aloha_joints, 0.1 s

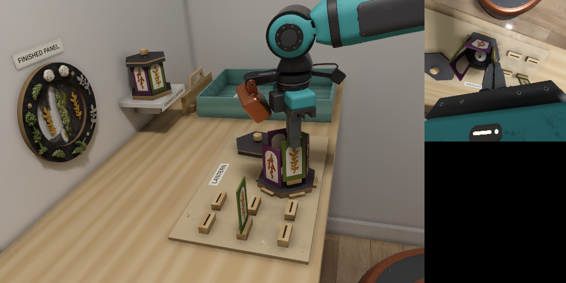R joints 17 -20 120 0 81 -29, 428 -112 143, 0 0 -100, -20 98 0, 2. Camera 544 559 512, 7 -88 -46, -99 -2 -11
[0.299, -0.357, 2.093, 0.003, 1.406, -0.498, 0.02]

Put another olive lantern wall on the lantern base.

[0.301, -0.356, 2.102, 0.000, 1.395, -0.500, 0.00]
